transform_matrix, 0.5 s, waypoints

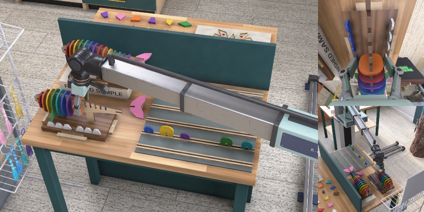R 1075 -235 95, 15 1 -99, -1 100 1, 73. Base. Camera 412 955 1384, 20 -68 -70, -97 -25 -4
matrix: -0.988 -0.008 0.153 1.075 -0.007 1.000 0.009 -0.235 -0.153 0.007 -0.988 0.095; gripper: 0.073
base: 0.000 0.000 0.000

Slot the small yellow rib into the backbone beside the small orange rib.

matrix: -0.987 -0.075 0.142 1.072 -0.073 0.997 0.018 -0.235 -0.143 0.008 -0.990 0.128
